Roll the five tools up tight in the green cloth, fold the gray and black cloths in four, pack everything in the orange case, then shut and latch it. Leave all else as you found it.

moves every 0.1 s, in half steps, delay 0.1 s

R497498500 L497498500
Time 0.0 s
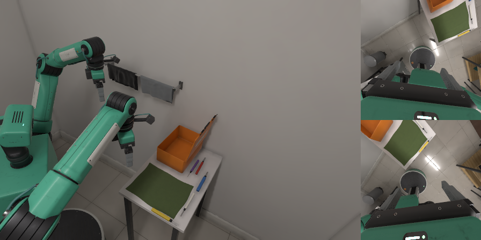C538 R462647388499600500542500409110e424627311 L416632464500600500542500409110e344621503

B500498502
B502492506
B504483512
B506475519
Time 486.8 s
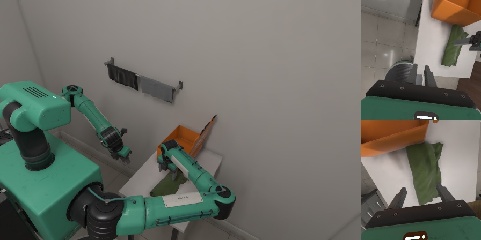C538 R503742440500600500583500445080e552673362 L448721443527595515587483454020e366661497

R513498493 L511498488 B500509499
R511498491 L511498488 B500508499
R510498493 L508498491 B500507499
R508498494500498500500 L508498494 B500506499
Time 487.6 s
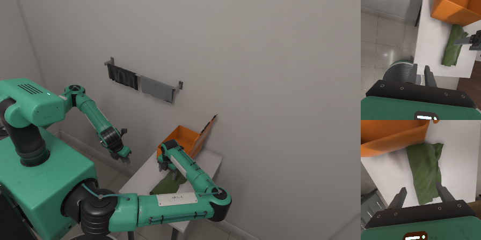C538 R503742440500600500584500445080e548673359 L448721442527595515586482453020e368662499

R500498497 L500498497
R504498496 L503498494 B501501499
L503498494 B501502499
R501498496 L501498496500498500500 B501503499
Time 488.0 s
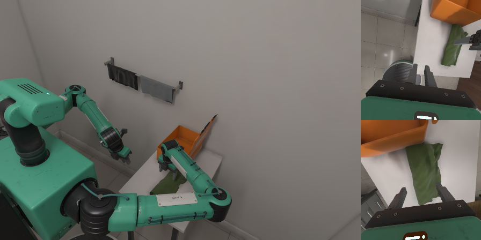C538 R504742440500600500583500445080e548673359 L449721442527595515586482453020e369662499

R500498494 L500498494 B501504499
R501498493499498499500 L501498493 B502505498
R503498494 L501498493 B502506498
R506498494 L503500491 B502507498
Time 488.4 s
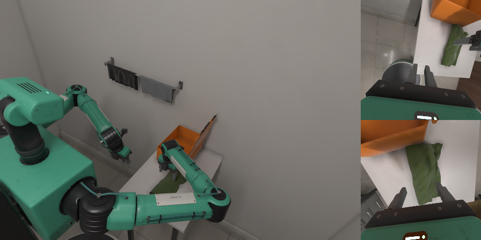C538 R504742439500600500584500445080e547673359 L449721442527595515587482453020e370662500

R504498493e503492494 L504500490500498500500 B502508497
R504498490500498500500 L505498489 B503509497
R505498489 L505498486 B503510497
R505498489 L505498486500498500500 B504510496
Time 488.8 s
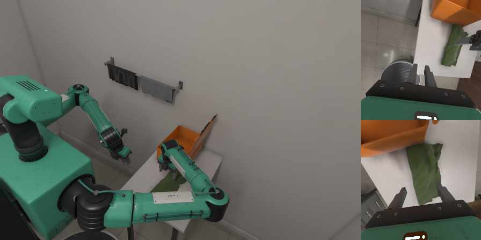C538 R504742440500600500584500445080e545671358 L448721442527595515587483453020e372662502

R508498489500498500500 L508498486 B504511495
R508498489 L510498484500498500500 B504512496
R507498487500498500500 L508500483 B504513496
R508498486 L507498481 B504513495
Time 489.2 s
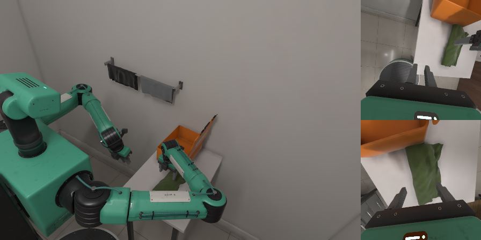C538 R504742440500600500584500445080e542671357 L448721442527595515587483454020e375662505

R511498486500498500500 L509498481500498500500 B505514495
R511498486 L511498480 B505514495
R511498486500498500500 L509500481500498497500 B505515494
R511498483 L509498481500498497500 B505515494
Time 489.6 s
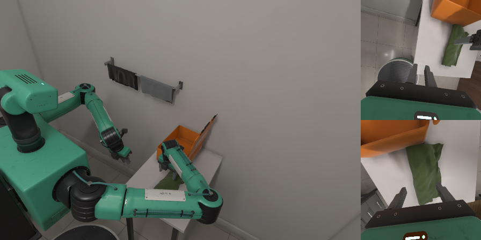C538 R504742440500600500583500445080e539671356 L448721442527595515587483453020e379662508

R510498484500498500500 L509498479500498500500 B505515494
R512498484500496500500 L512498479500496500500 B505516495
R512498484 L512498479 B505516495
R511496486499498499500 L509498481500498500500 B505516494
